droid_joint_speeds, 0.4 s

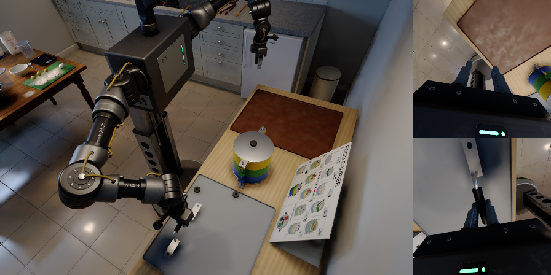R joints 89 74 -118 114 -63 -12 43, 357 -488 103, 0 0 -100, -99 11 0, 17. L joints 123 60 -122 128 -78 11 3, 403 394 292, 0 0 -100, 49 -87 0, 45. Torso joints 880. Base. Camera 655 -761 1013, -31 59 -75, 91 40 -7

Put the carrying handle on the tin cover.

[0.26, -0.37, 0.21, 0.34, -0.40, 0.18, 0.75, 1.00, 0.01, 0.00, 0.00, 0.02, 0.00, 0.00, 0.02, 0.59, -0.001, 0.000, 0.000, 0.000]
